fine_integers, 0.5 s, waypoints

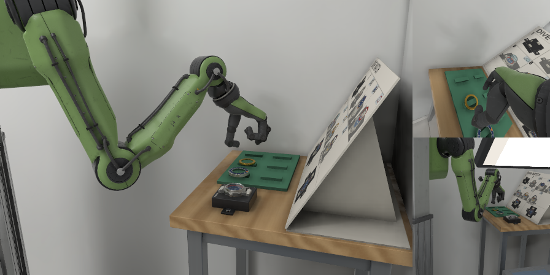R 496 -175 58, 0 0 -100, 100 -8 0, 26, tips 17 18 107, 17 75 108, 6 44 74, -10 40 66. Base. Camera 58 -939 331, 38 89 -27, 92 -40 -3
49599,-17545,5758,23114,21262,-46,2621,1655,1813,10651,1666,7514,10786,627,4354,7411,-983,4013,6567,0,0,0

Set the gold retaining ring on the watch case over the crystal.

49801,-17144,1342,22928,21464,-45,2619,1649,1808,10649,1668,7519,10781,628,4355,7422,-986,4042,6508,-2,0,-4
